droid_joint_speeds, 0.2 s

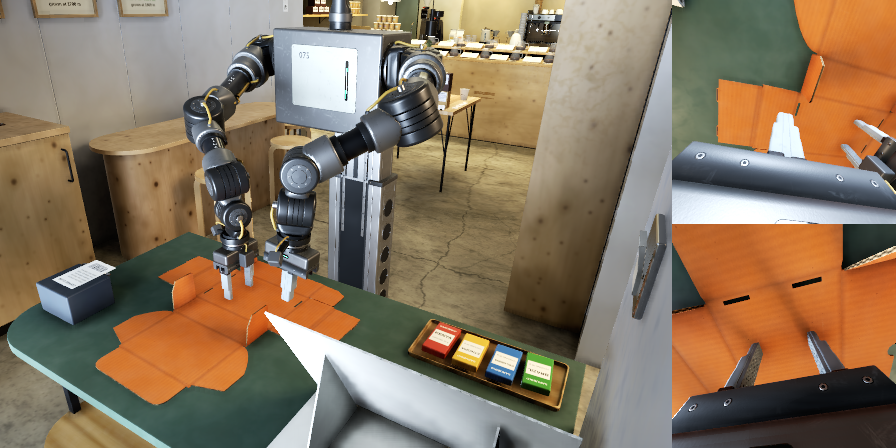R joints 71 -9 -108 53 -67 -6 63, 521 15 15, 0 0 -100, -100 0 0, 64. L joints 86 26 -115 81 -58 2 -33, 574 216 98, 4 -11 -99, 1 -99 11, 0. Torso joints 795. Base. Camera 1262 775 672, -77 -49 -42, -55 84 2

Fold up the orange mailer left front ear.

[0.00, 0.00, 0.00, 0.00, 0.00, 0.00, 0.00, 0.42, -0.04, 0.40, 0.02, 0.88, -0.09, -0.40, 0.32, 1.00, 0.000, 0.000, 0.000, 0.00]
